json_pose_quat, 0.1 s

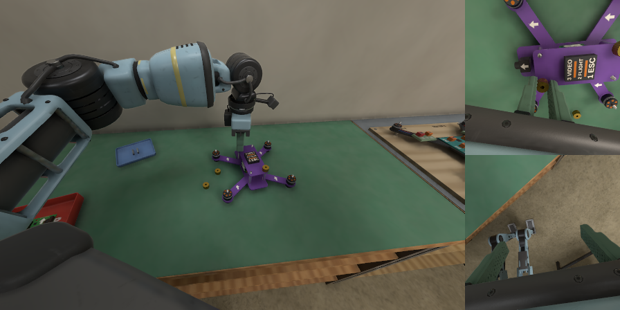R 366 -339 205, 0 0 -100, 0 -100 0, 110. L 579 127 76, 0 -1 -100, -96 -28 1, 18. Base. Head 19 44. Camera 215 27 390, 68 24 -69, 33 -95 0
{"right": {"position": [0.366, -0.339, 0.205], "rotation": [0.000, 1.000, 0.000, 0.000], "gripper": 0.110}, "left": {"position": [0.579, 0.127, 0.076], "rotation": [0.004, 0.799, -0.601, 0.000], "gripper": 0.018}, "base": [0.000, 0.000, 0.000], "head": [0.332, 0.761]}

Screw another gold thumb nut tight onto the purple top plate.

{"left": {"rotation": [0.004, 0.660, -0.751, -0.001], "gripper": 0.013}}
